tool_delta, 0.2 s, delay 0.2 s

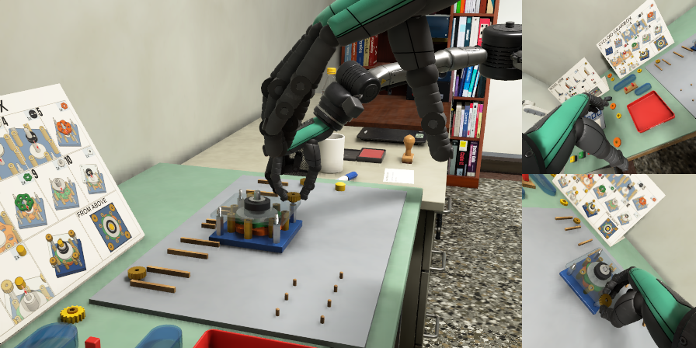R 62 331 1009, 0 100 0, -100 0 3, 19, tips 16 31 124, 23 65 125, 6 64 125, -10 40 65, -21 39 58. L 74 101 434, 0 100 0, 98 0 -22, 96, tips 15 12 123, 21 -106 124, 4 -106 125, -13 -107 122, -28 -104 102. Base. Camera 408, 0 28 96, 100 -1 0

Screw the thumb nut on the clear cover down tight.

R500500501500501550484t501520493i498491497m499492497r500500496l501501496 L500500500 B500500500
